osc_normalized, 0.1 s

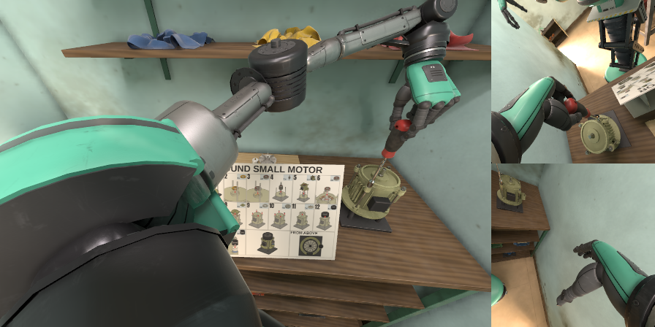R 260 -377 480, 0 0 -100, 99 14 0, 96, tips 15 -12 123, 21 106 124, 4 106 125, -13 107 122, -28 104 102. L 545 181 385, 11 2 -99, 55 83 8, 14, tips 15 -27 124, 15 -67 125, 7 -45 63, -10 -43 56, -22 -42 51. Base. Head 57 39. Camera 51 71 586, 42 65 -63, 84 -55 -1

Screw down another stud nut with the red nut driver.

[0.000, 0.000, 0.000, 0.000, 0.000, 0.000, -1.00, 0.000, 0.000, 0.000, 0.000, 0.000, 0.000, 0.000, 0.000, 0.000, 0.000, 0.000, 0.000, 0.000, 0.000, 0.000, 0.000, -0.001, 0.011, -0.003, 0.004, 0.025, 1.00, 0.000, 0.000, 0.000, 0.000, 0.000, 0.000, 0.000, 0.000, 0.000, 0.000, 0.000, 0.000, 0.000, 0.000, 0.000, 0.000, 0.000, 0.000, 0.000, 0.000]
